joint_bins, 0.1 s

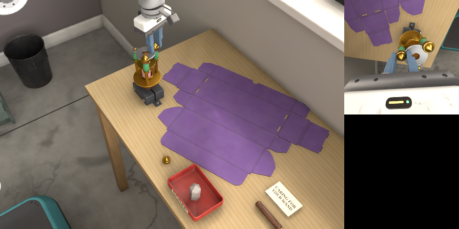R joints 0 47 66 0 66 77, 736 0 199, 1 0 -100, -98 -22 -1, 23. Torso joints 482. Camera 292 -730 926, 36 51 -78, 82 -58 -1

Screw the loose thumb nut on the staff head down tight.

128 128 128 128 128 127 86 128
